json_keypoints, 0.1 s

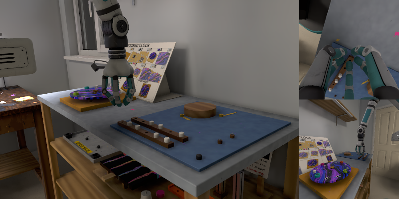R 458 35 80, 0 0 -100, 90 -44 0, 25, tips 0 -20 147, 20 -7 147, 12 17 147, -12 16 147, -19 -7 147. Base. Camera 19 -708 295, 59 77 -24, 79 -61 -4
{"arm": {"points": [457.7, 35.0, 200.3, 437.6, 45.4, 80.4, 477.8, 25.6, 80.3], "thumb": [0.0, -20.4, 146.9], "index": [19.8, -6.5, 146.5], "middle": [12.4, 16.7, 146.6], "ring": [-11.6, 16.5, 147.0], "little": [-19.3, -6.5, 146.9]}, "base": [0.0, 0.0, 0.000]}

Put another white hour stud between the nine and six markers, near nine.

{"arm": {"points": [443.6, -17.7, 196.7, 422.9, -8.3, 76.7, 464.1, -26.4, 76.6], "thumb": [0.0, -20.1, 146.9], "index": [19.7, -6.4, 146.5], "middle": [12.4, 16.8, 146.6], "ring": [-11.2, 16.1, 147.5], "little": [-19.4, -6.6, 146.9]}, "base": [0.2, 0.2, 0.000]}
